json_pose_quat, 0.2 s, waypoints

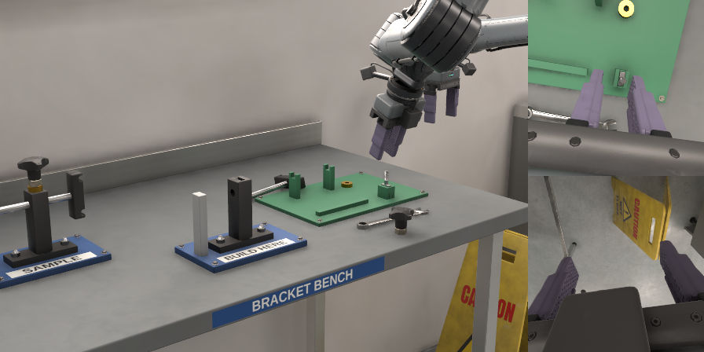R 553 -336 58, 0 0 -100, 0 -100 0, 94. L 342 222 110, 36 -6 -93, -17 -99 0, 29. Base. Camera -631 1628 557, 65 -70 -28, -74 -68 -1
{"right": {"position": [0.553, -0.336, 0.058], "rotation": [0.001, 1.000, 0.000, 0.000], "gripper": 0.094}, "left": {"position": [0.342, 0.222, 0.110], "rotation": [0.015, 0.979, -0.083, 0.183], "gripper": 0.029}, "base": [0.000, 0.000, 0.000]}

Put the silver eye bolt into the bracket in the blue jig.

{"right": {"position": [0.553, -0.335, 0.057], "rotation": [0.000, 1.000, 0.000, 0.000]}, "left": {"position": [0.343, 0.207, 0.106], "rotation": [0.013, 0.981, -0.078, 0.176]}}
